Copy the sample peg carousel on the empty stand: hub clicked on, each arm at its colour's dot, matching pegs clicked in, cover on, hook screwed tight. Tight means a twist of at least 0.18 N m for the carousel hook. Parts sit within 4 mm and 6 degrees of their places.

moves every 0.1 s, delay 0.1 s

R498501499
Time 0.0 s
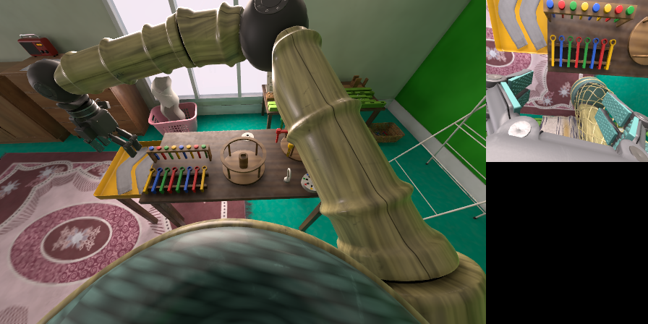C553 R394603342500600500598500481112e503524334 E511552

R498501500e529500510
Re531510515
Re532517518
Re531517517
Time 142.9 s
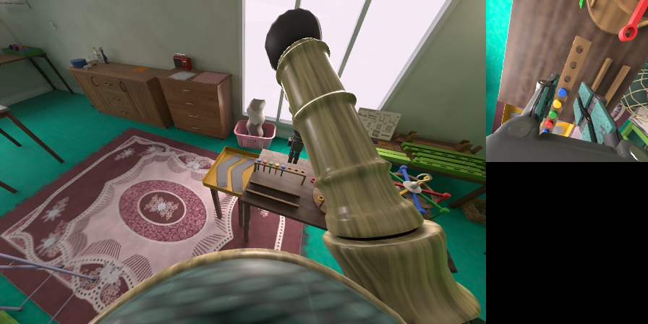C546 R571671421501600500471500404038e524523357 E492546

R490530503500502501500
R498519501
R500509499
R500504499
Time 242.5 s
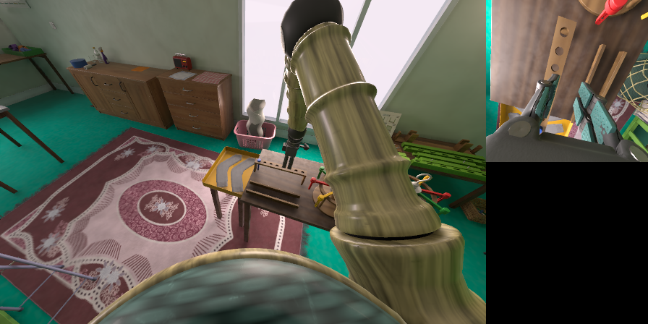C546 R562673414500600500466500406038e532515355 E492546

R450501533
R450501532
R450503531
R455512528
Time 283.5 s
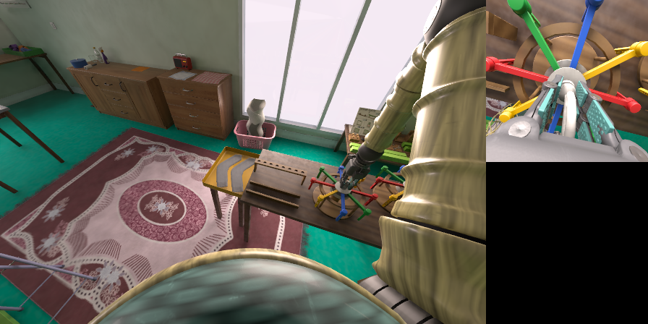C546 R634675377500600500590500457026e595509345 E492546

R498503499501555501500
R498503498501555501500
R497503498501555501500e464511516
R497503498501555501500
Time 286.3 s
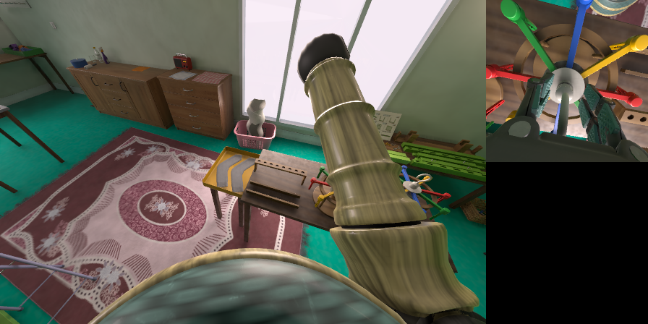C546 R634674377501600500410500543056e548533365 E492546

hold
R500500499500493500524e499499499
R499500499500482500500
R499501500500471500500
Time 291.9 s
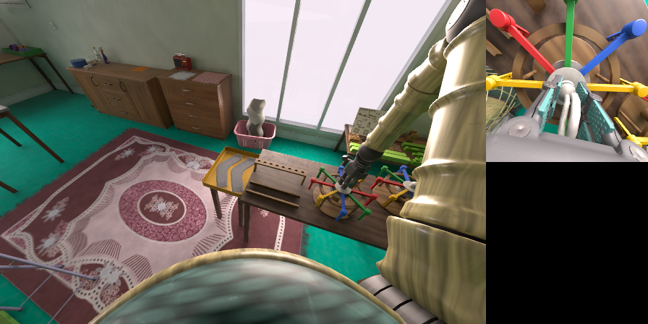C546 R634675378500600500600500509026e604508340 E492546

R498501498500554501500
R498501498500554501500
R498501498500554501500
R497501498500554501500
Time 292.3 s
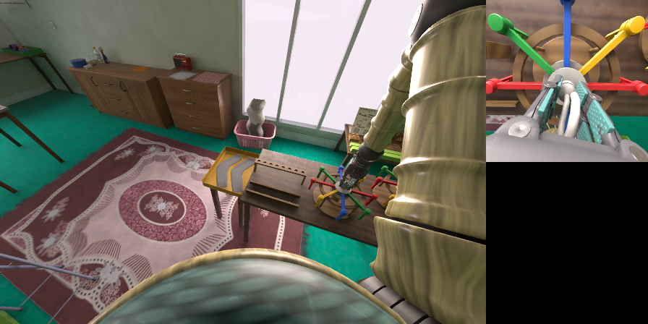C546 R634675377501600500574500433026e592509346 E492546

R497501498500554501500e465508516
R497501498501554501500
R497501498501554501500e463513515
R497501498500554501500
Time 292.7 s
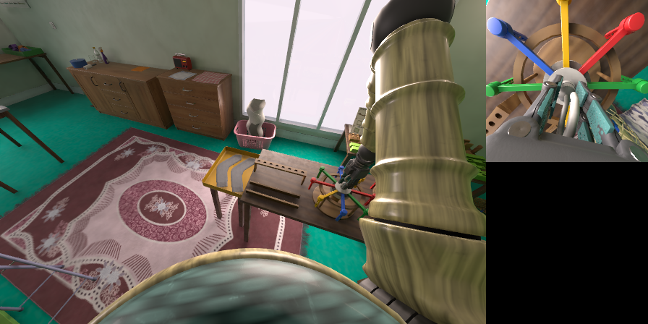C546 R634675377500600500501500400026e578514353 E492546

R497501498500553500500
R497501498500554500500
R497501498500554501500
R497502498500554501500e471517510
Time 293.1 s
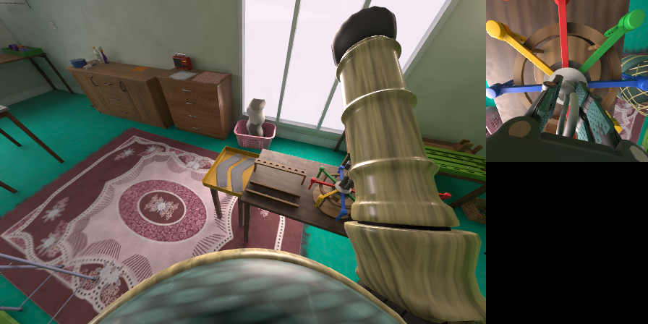C546 R634675377500600500427500431026e563521360 E492546

R497502498500554500500
R496502498500553500500e473518508
R496502498500550501500e477516506
R497502498500544501500e483512504
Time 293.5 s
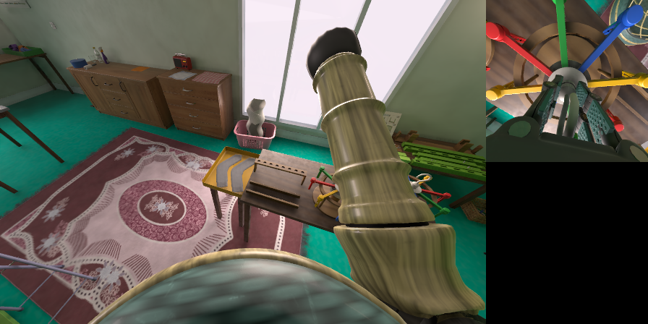C546 R634675377501600500400500506026e552530364 E492546

R497502498500535501500
R497502498500523501500
R497502498500510501500
hold
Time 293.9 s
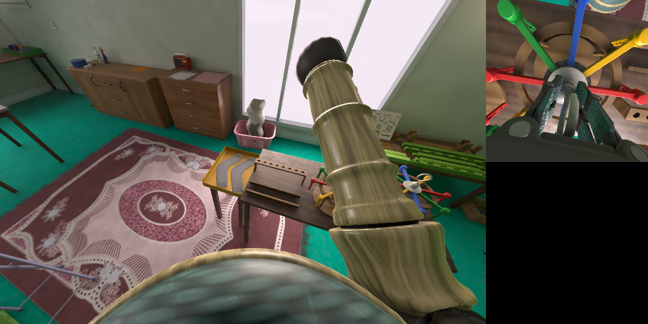C546 R634675378501600500413501549026e547534365 E492546

hold
R496501498500499501530
hold
hold
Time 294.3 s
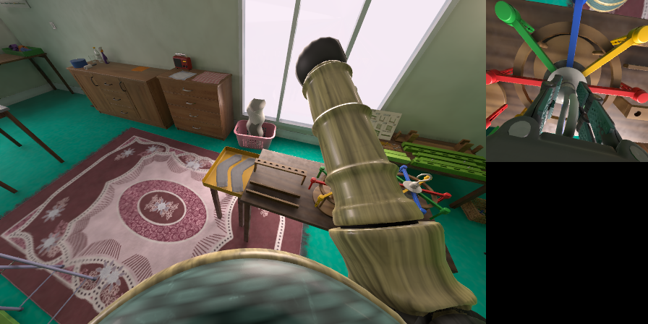C546 R634675377501600500413500550037e547534365 E492546

R499501499
R500501500500497500524
R500501500499488500500e501497499
R500501500499477500500
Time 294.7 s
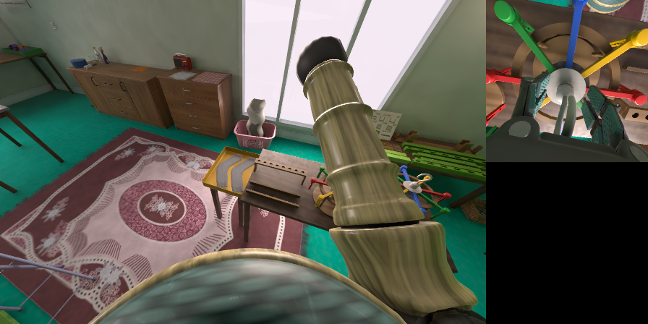C546 R633675377500600500411500546078e547534365 E492546

R500501499500465500500e509488496
R500500499500455500500
R500500499500450500500e516482493
R500500500500448500500
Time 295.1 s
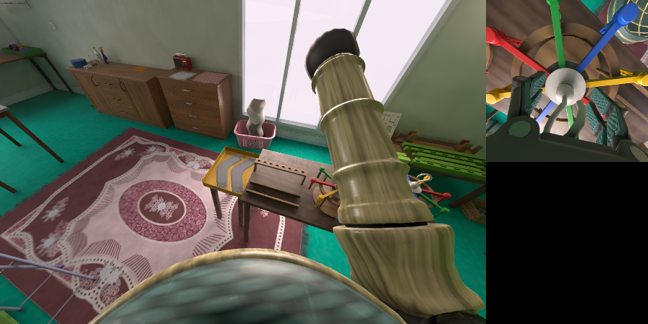C546 R634675377500600500400500490080e552530364 E492546

R500500500500447500500
R499500500500446500500e523480490
R500501500500446499500
R500501500499447499500
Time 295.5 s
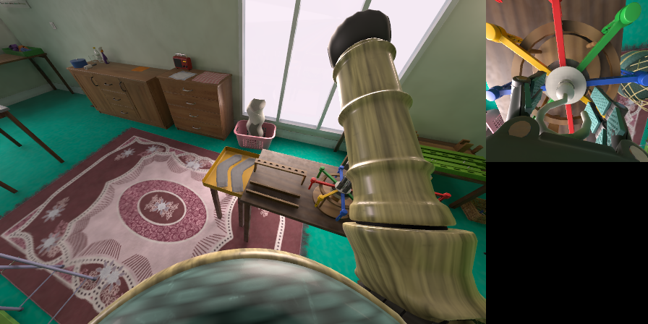C546 R633675377500600500439500421080e562523361 E492546

R499500500499447500500
R500500500500446500500
R501500500500447500500
R500500499500447499500e529485484
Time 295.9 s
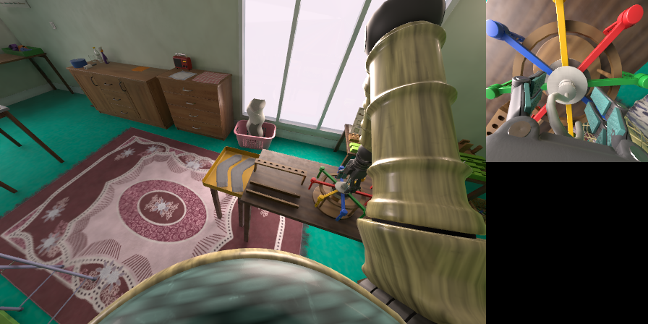C546 R634676377500600500516500401080e576515355 E492546

R499500500500447499500
R499500500500447500500
R500501499499447500500
R500501500500447499500
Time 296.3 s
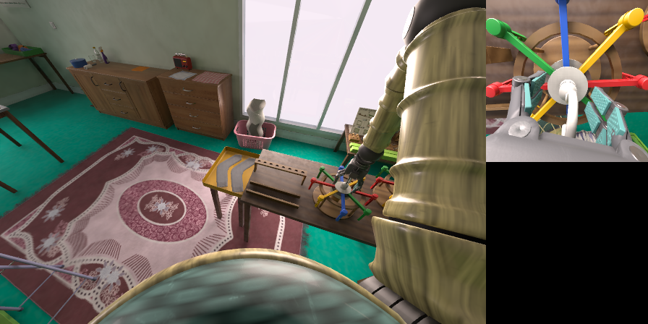C546 R634676377500600500583500444080e591510348 E492546

R499500501500447499500
R499500500500447499500
R499500499500447500500
R500501499499447500500e520496486
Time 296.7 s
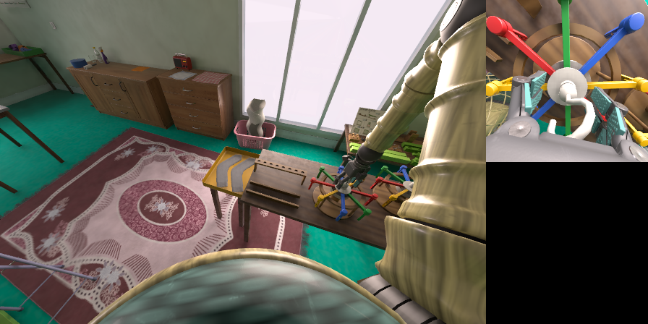C546 R633676377500600500598500522080e602508341 E492546

R500501500499447499500
R499501501500447499500
R499500500500447500500
R500500499500447500500
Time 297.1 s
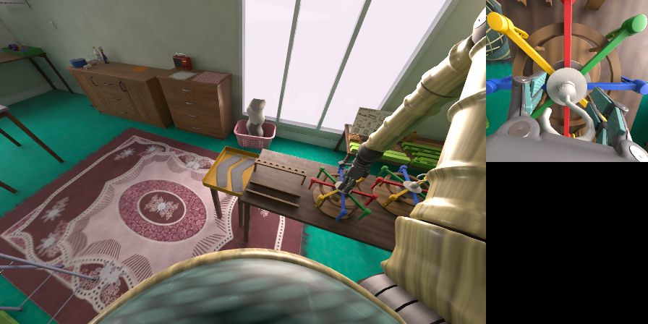C546 R633676377500600500551500586080e612508335 E492546

R501501499500447499500
R499501500500447499500
R499500500500447499500e523502482
R499500499500448499466
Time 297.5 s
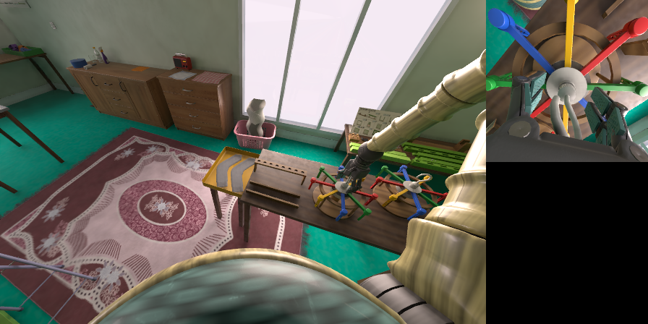C546 R633676377500600500472500596080e623509328 E492546

R500500499500450500500
R500501500500453500500
R500501500500461499500
R499501500500471499460
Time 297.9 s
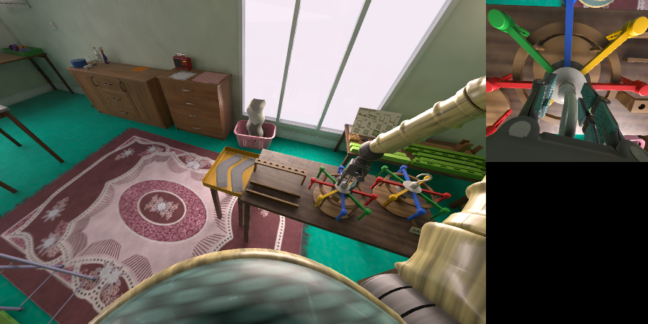C546 R633676377500600500414500552046e635513320 E492546

R498500500500484500460
R499500499500495500465
hold
R499500499500503500500
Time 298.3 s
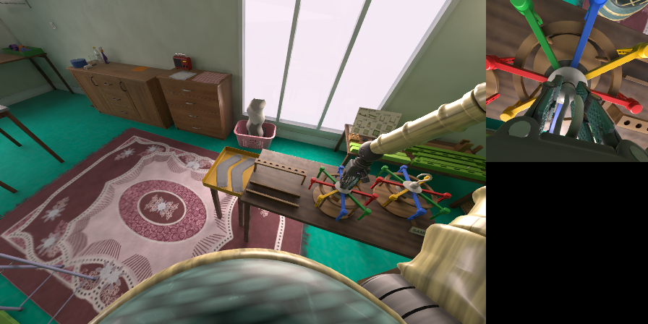C546 R634676377500600500405500533026e640515317 E492546

R499500499500512500500
R499500499500524500500
R499500499500536501500
R499500499500544501500
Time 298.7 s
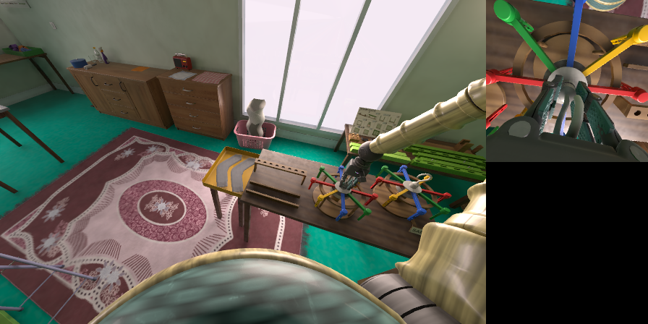C546 R634676377500600500417500555026e637513319 E492546

R499500499500550501500e471487518
R498500499500554501500
R498500499500555500500
R499500499500555500500
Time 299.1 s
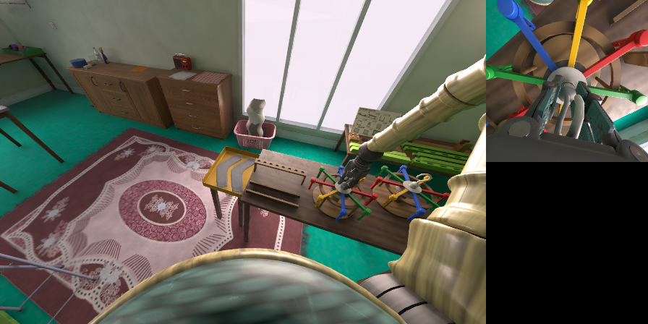C546 R634676377500600500478500598026e625510327 E492546

R499500499501555500500
R499500499501555500500
R499500499501555500500
R498500499501555500500
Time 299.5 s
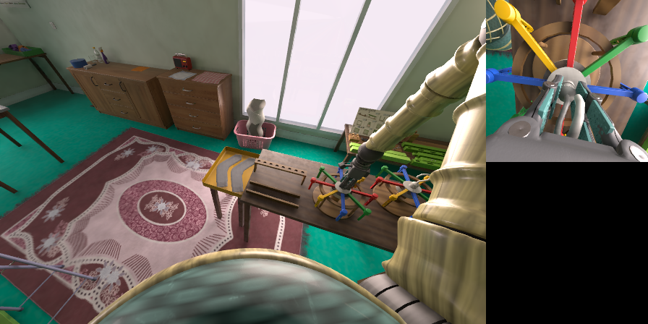C546 R634676377500600500557500582026e614508334 E492546

R498500499500555500500
R498500499500555501500
R498500499500555501500e471499514
R498500499500555501500
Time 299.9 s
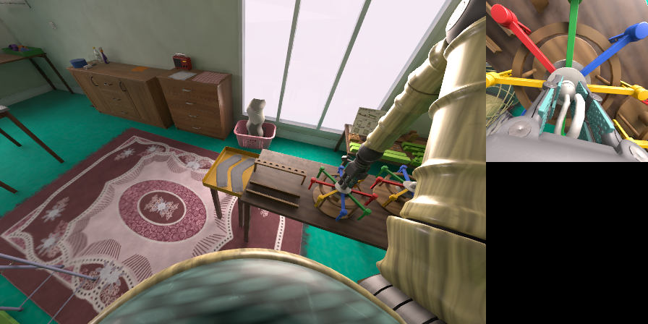C546 R634676377500600500599500513026e604508340 E492546

R498500499500555501500
R498500499500555501500
R498500498500555501500
R498500498500554501500
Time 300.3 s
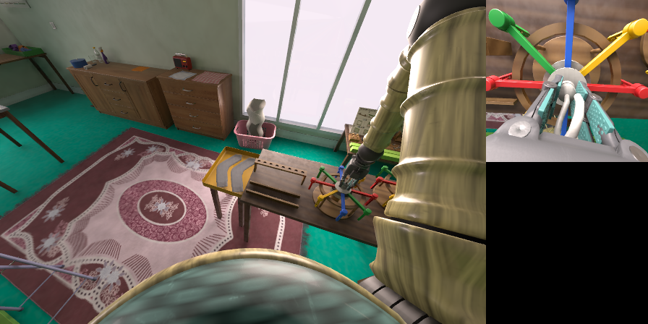C546 R634676377500600500577500436026e592510347 E492546

R497500498500554501500e464508516
R497500498500555501500
R497500498500555500500
R497500498500555500500
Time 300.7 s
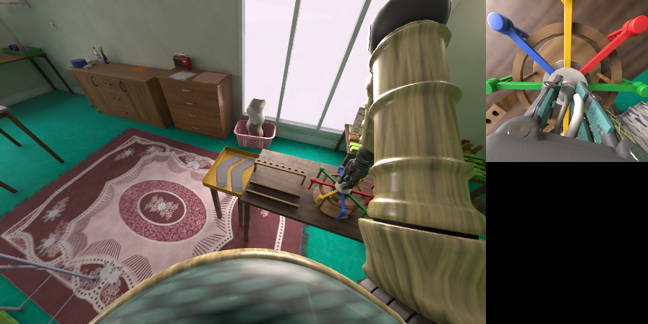C546 R634676377500600500505500400026e577514354 E492546

R497501498500555500500e463517514
R497501498500555500500e464518513
R497501498500555500500e466518511
R497501498500555500500
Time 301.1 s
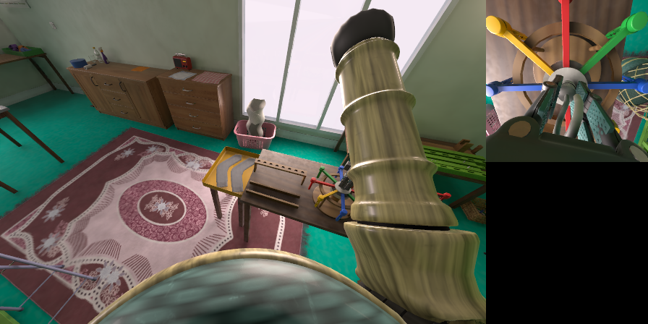C546 R634676377500600500430500429026e563522360 E492546

R497501498500555500500e471517508
R497501498500554500500
R496501498500552500500e477515506
R496501498500548500500e479514505
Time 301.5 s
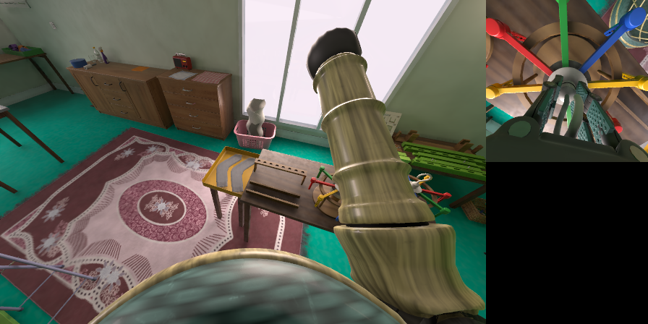C546 R634675377500600500400500502026e552530364 E492546

R496501498500540500500e484510503
R496501498500530500500e489507502
R496501498500517500500e493504501
Re496498499
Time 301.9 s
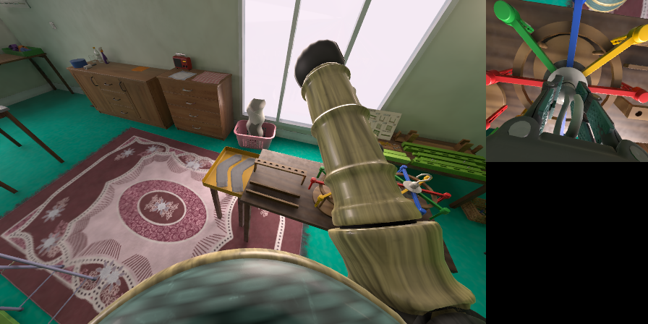C546 R634676378500600500415500553026e546536366 E492546

hold
hold
R496501498500500500530
hold
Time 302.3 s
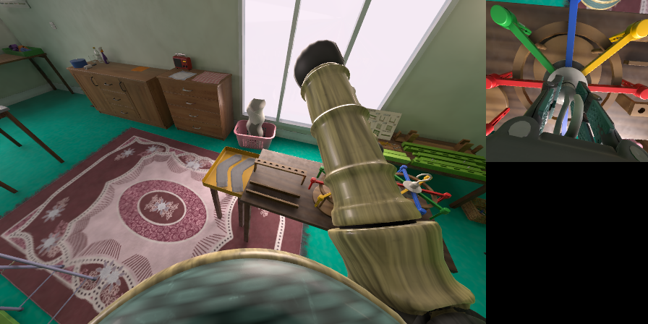C546 R634675378500600500416500555026e546536366 E492546

hold
hold
R500501500500498500524
R501501500500489500500e502496499
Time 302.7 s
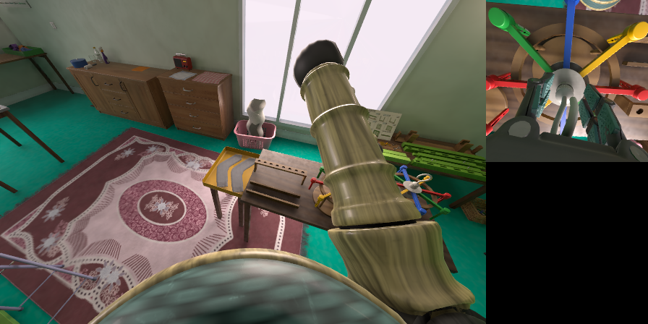C546 R633676377500600500416500555060e546536366 E492546

R500500499500477500500
R499500499500464500500e509488496
R499501500500455500500
R500501500500451500500e516483494
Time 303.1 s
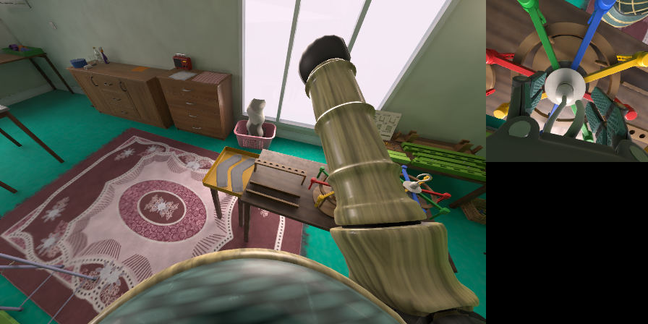C546 R633676377500600500401500516080e549533365 E492546

R501500500500448500500
R500500500500446500500e521480491
R500500500500446499500
R500500499499447499500
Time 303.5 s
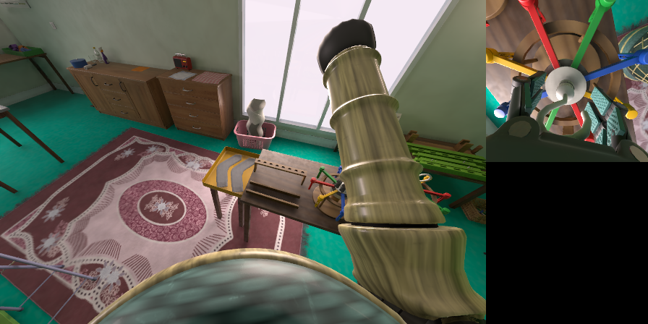C546 R633676377500600500420500440080e558526362 E492546

R499500500499447500500e525480488
R500500500500446500500
R501500500500446499500e530480485
R500500499500447499500
